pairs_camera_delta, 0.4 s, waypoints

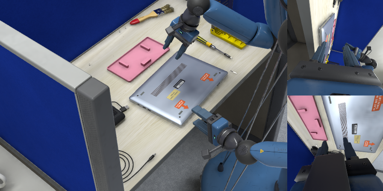R 105 -163 1669, -33 60 73, 75 64 -19, 48. L 180 70 1542, -60 -46 65, -14 -74 -65, 51. Base. Camera 1229, -5 -70 -72

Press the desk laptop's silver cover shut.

R: position x=+2 y=-20 z=-1 rotation rx=+0.5 ry=+0.2 rz=-0.1 grip=+11 | L: position x=+0 y=+0 z=+0 | base forward=+0 left=+0 turn_left=+0.0
